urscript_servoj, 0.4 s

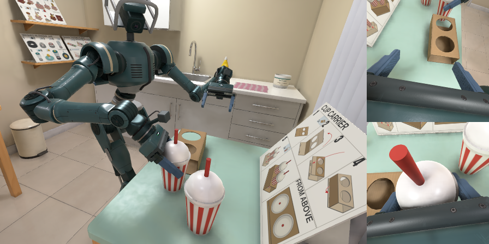R joints 41 64 -37 92 -99 49 -15, 587 -355 90, 67 36 -66, 48 -88 1, 90. L joints 48 16 -27 93 -109 83 -31, 538 10 160, 21 -78 -59, -97 -25 -1, 110. Torso joints 362. Base. Camera 821 -746 416, -47 79 -40, 84 53 7
servoj([0.7158, 1.1159, -0.6537, 1.6097, -1.7213, 0.8530, -0.2616]) # right
rq_move(47) # right
servoj([0.8459, 0.2787, -0.4793, 1.6251, -1.8956, 1.4421, -0.5472]) # left
rq_move(0) # left
set_torso([0.362])
set_base([0.000, 0.000, 0.0000])

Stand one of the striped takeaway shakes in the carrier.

servoj([0.8215, 1.1263, -0.6330, 1.6824, -1.7258, 0.9738, -0.1778]) # right
rq_move(69) # right
servoj([0.8450, 0.2793, -0.4787, 1.6265, -1.8953, 1.4422, -0.5472]) # left
